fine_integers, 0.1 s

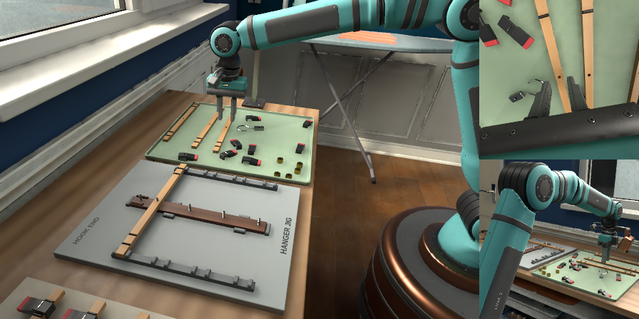R 861 -101 52, 0 0 -100, 100 -5 0, 27. Base. Camera 738 764 467, 7 -83 -55, -99 -12 4
86091,-10131,5174,-22784,-21575,7,2716,0,0,0

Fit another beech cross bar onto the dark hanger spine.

86077,-10067,4638,-22785,-21573,5,2717,1,-2,0
